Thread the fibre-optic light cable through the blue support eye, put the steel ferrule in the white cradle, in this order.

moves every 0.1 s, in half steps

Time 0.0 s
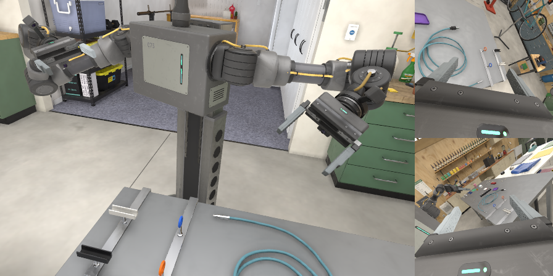C530 R417548421571507430431527432110e342589502 L554569359428550452431460560110e626552451

hold
B500500505
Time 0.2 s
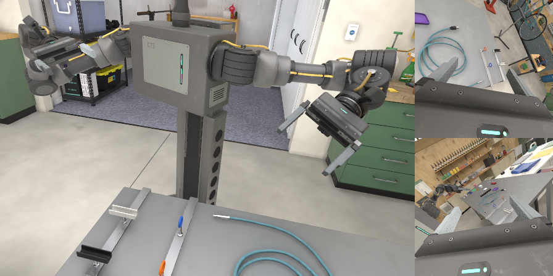C530 R417548421571507430431527432110e342589502 L554569359428550452431460560110e626552451

B500500517
L502500501 B500500535
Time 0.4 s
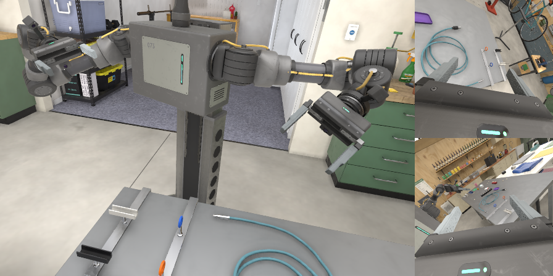C530 R419548419573507432433527430110e342589500 L558569361430550449430460558110e627552453

L504500501 B500500552
R504500498 B500500563
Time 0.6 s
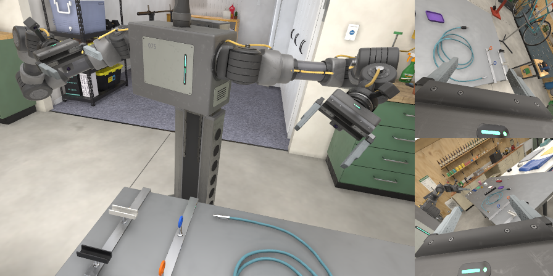C530 R426548414579507439439527425110e343589490 L570569367434550444425460553110e631552463

L504500501 B500500570
R503500500 B500500571
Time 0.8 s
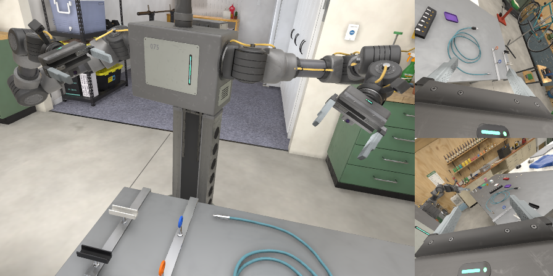C530 R436548408584507447447527420110e345589475 L584569376440550438420460545110e634551477

B500500568
B500500559
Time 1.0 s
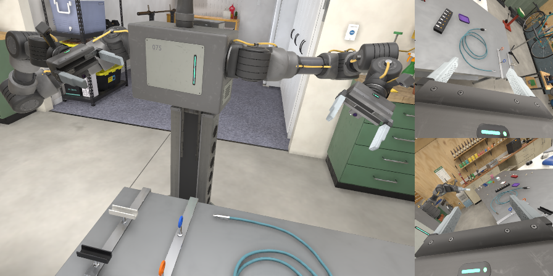C530 R446548403589507455455527415110e349589461 L596569386446550432416460537110e636552492

B500500547
R497500500 B500500530
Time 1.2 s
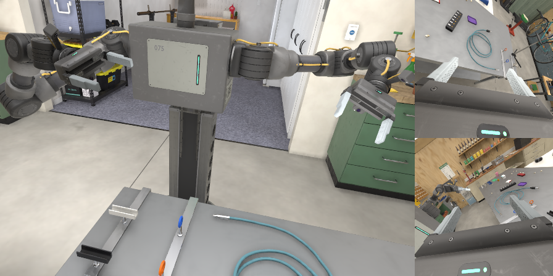C530 R452548401592507461461527412110e353589451 L603569393450550429414460532110e636552503

L496500499 B500500513
R494500500 L494498498
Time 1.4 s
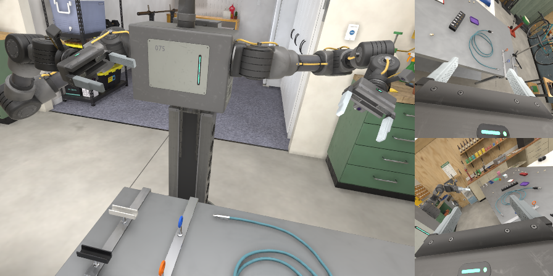C530 R453548401592507462462527412110e354589448 L604569395451550428414460531110e636552506

hold
hold
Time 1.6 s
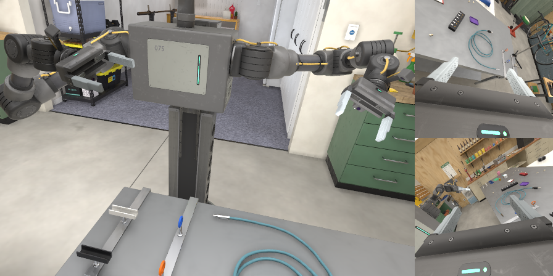C530 R453548401592507462462527412110e354589448 L603569394451550428414460531110e636551506

hold
R503502500500500500496 L498502499500502500494
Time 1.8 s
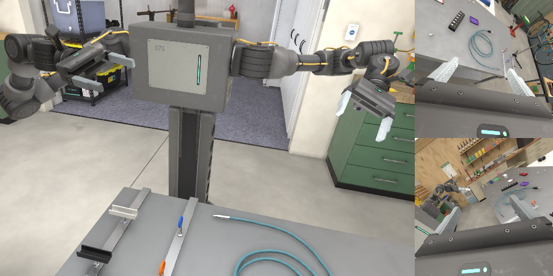C530 R453548401592507462462527412110e354589448 L604569394451550428414460531110e636551506

R512510489500498506500 L482514485501510496500
R523522475501496511488 L461530465501522490484
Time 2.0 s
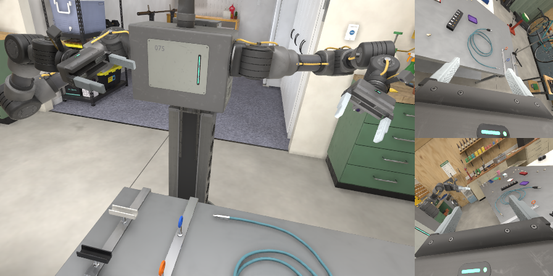C530 R454550400592509463462526411100e354589447 L601570393449551431414461534097e637551504

R538536458501494517500 L439552446501534483500
R549552447501492524492 L423566436502544479490
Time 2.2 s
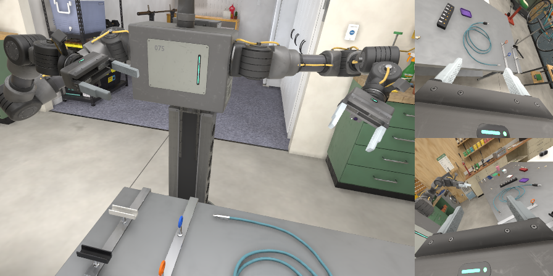C530 R459554395592515465462524411092e357588443 L595576387444555438417467546087e640550495

R554562446501492530500 L412572437502550476500
R551572449500492534492 L406572444500554472490
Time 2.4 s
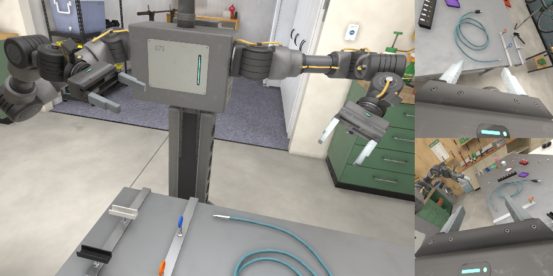C530 R464560389591525468463520410084e362585437 L586584380438560449425473560077e642548481

R544578451498492537500 L402572454499556470500
R538584451496492539491 L399570462499558470488
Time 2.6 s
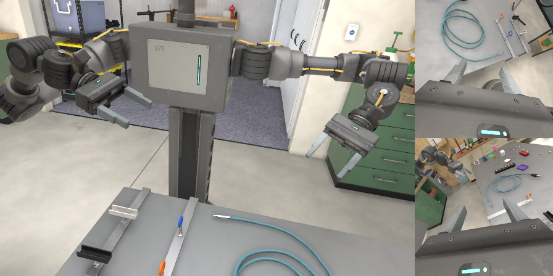C530 R469569385588537471463514408075e367583431 L576591376436567462436481574067e642547466

R528588451495494543500 L395574469497562469500
R518592450494494547492e533444457 L396576475496564465488
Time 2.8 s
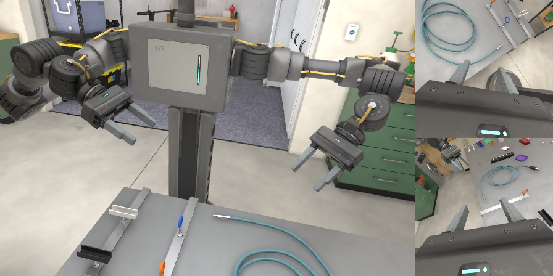C530 R472578380583549472464507407067e371579427 L565599372437574476452488587055e640548449

R504592451493494549500e527434462 L401576484494568464500
R490590453493494549494e523428467 L407572492494570464489
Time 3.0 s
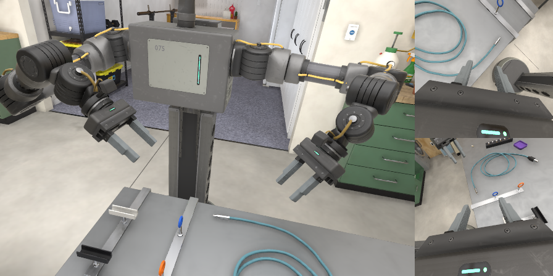C530 R472587375574562473466499406059e374573423 L555606371442581489474495596043e634551432

R476580457491494548500e522430471 L418566499494570464500e414508360
R469566459492496543497e519432477 L428558502493564465496e413502380
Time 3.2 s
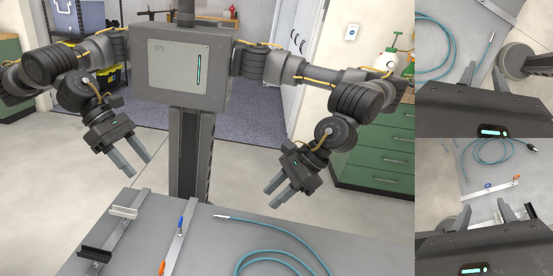C530 R470595370564572472469491405056e376566420 L547613371452588500498498600034e625552418

R472548468493498533500e517450483 L448544503493552474500e427494410
R480530478496498523500 L466530503495536481500e444486442
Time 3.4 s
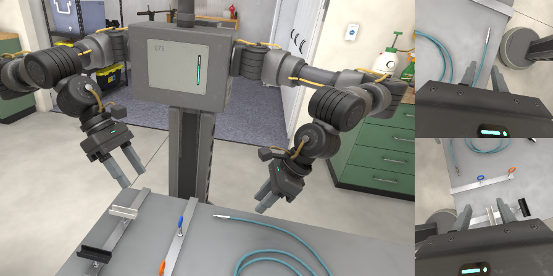C530 R467600367556578471471486405056e378560418 L542617371460591506515500599034e617552408

R489514491 L486514501498518490500e473486470
R497502497499500504500 L496504502
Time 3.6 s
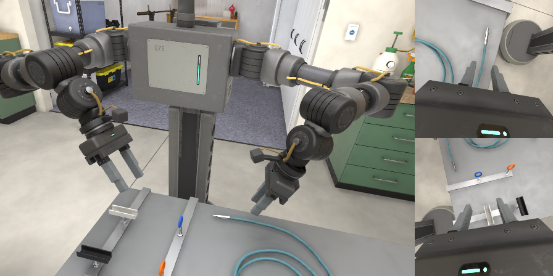C530 R466601366554579471472485405056e379559417 L541619371463593508520500598034e614550404

hold
L500498500500500500500
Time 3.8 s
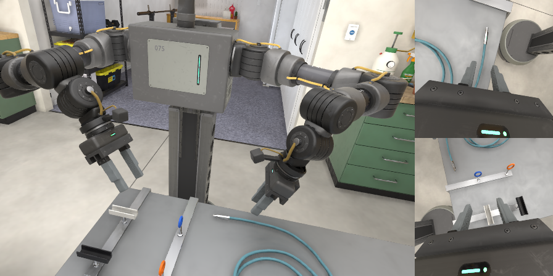C530 R466601366553580471472484405056e379559417 L541619371463593507520500598034e614550404

hold
L500512500500500497493
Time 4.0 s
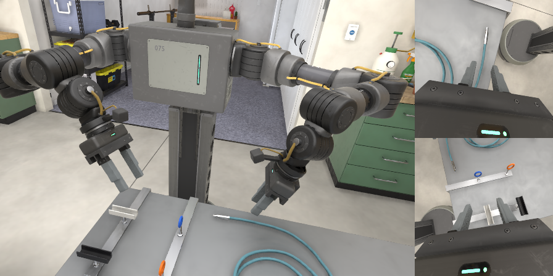C530 R466601366553580471472484405056e379559417 L541619371463593508520500598034e614550404

L503534500498500493500
L504550498498500490487
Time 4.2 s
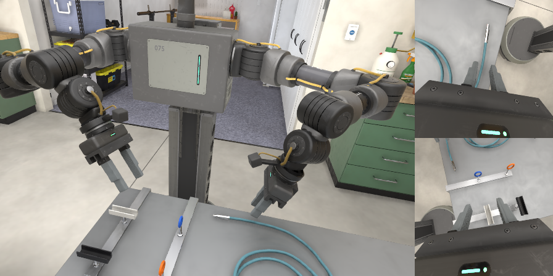C530 R466601366553580471472484405056e379559417 L541623371466594507520500598021e613551403

L504552498498500490500
L504544498498500493497
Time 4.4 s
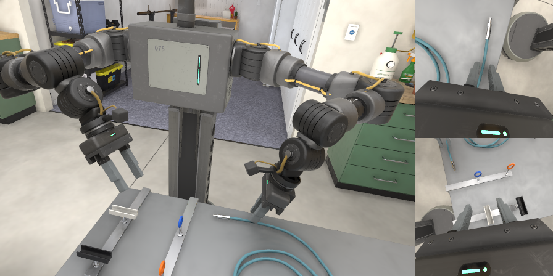C530 R466601366553580471472484405056e379559417 L542628370469595506520500598018e611553402

L503534500
L500520500
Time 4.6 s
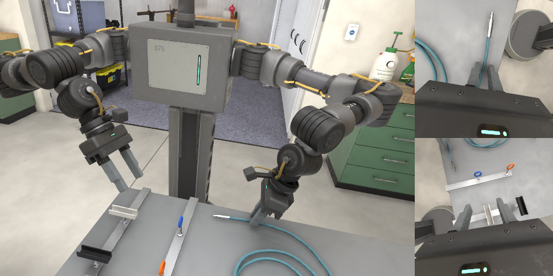C530 R466601366553580471472484405056e379559417 L542631370470595506520500598018e611555402

hold
hold
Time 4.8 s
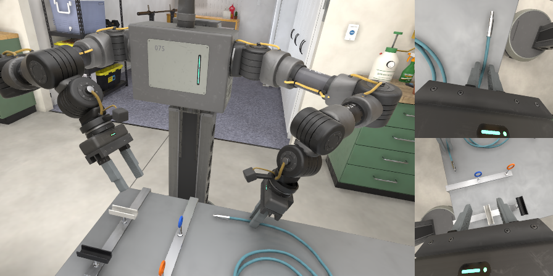C530 R466601366553579471472484405056e379559417 L542632370469595506520500598018e611555402

L500502500500500500482
hold
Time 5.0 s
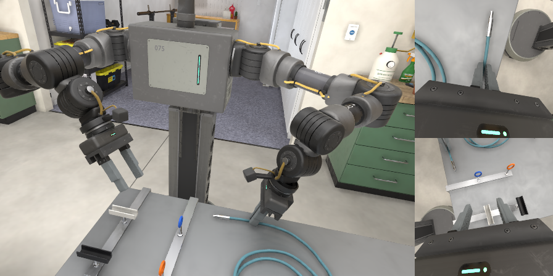C530 R466601366553579471472484405056e379559417 L542632370470595506520500598006e611555402

hold
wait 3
L494480492500502497500
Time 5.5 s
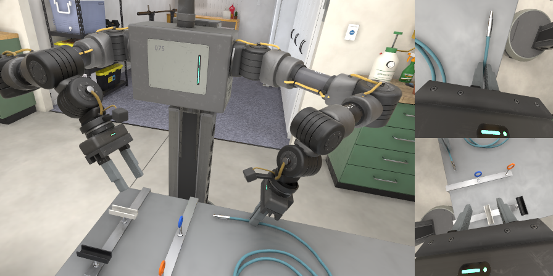C530 R466601366553579471472484405056e379559417 L542632370470595506520500598006e611555402

L487458481500506497500e480464480
L474436462500512494500e457434464
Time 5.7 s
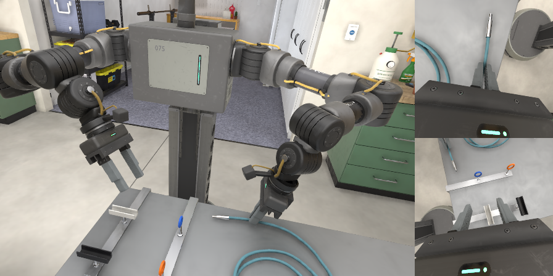C530 R466601366553580471472484405056e379559417 L541628369471595507522500598006e609552400

L467428446499518492500e432414453
L454430430498522490500e409404447
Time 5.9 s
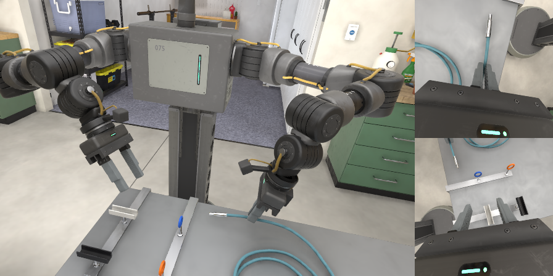C530 R466601366553580471472484405056e379559417 L538621364473596508528500596006e603544395

R500500500 L449444421496524489500e389406449
L445462417495526488500e377426451
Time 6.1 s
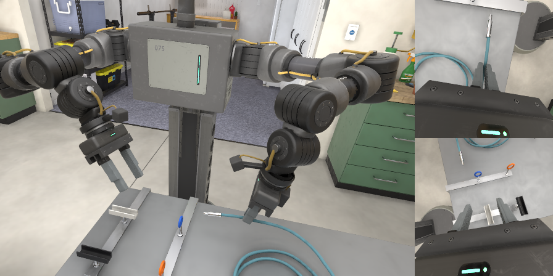C530 R466601366553580471472484405056e380559417 L533615356477597509535499594006e592534390

L442478423495526488500e374452457
L446494446495522491500
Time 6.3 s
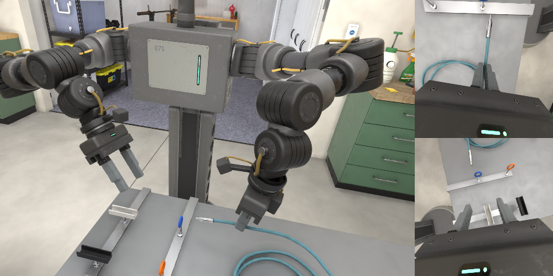C530 R466601366553579471472484405056e380559417 L527612348483598510544499590006e579529385

L456502471495516493500
R499500502 L475504489495508496500
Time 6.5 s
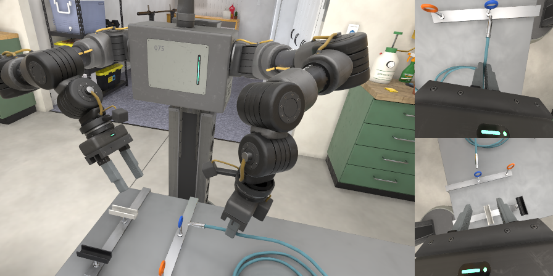C530 R466601366553579471472484405056e380559417 L522612344486599510549498587006e571528383

L491502498498504499500
hold
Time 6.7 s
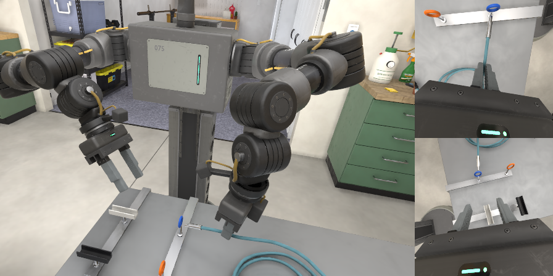C530 R466601366553580471472484405056e379559417 L521613344487599509550499586006e570528382

hold
hold
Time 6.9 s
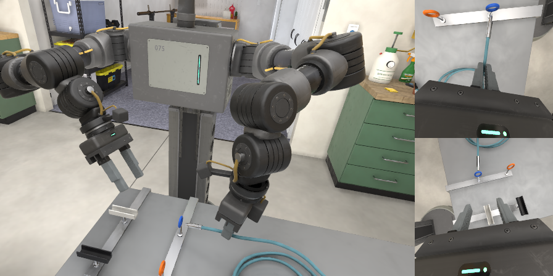C530 R466601366553580471472484405056e379559417 L521613344487599509551499586006e570528382

R513510497499504502495 L491502505503498505500
R527518496499506502486 L483502511505496509500
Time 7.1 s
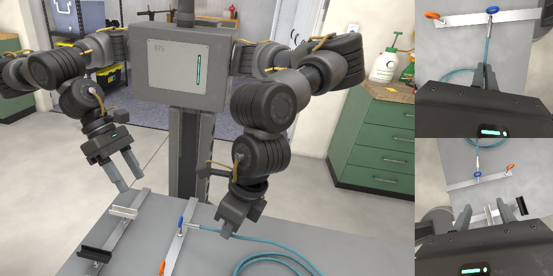C530 R468602366552580470471484406052e380559417 L520613344485598510550499587006e570528382

R545530493497510503500 L477506515504496508500
R554538488495512503486 L474508515
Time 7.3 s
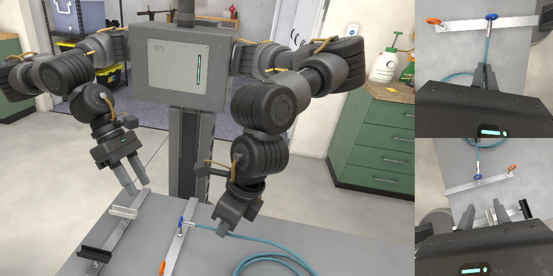C530 R472605365550580467467483407035e384561415 L518614346482598511549499587006e571530382

R563546487493516505500 L470510517
R563546487495516503495 L465508517
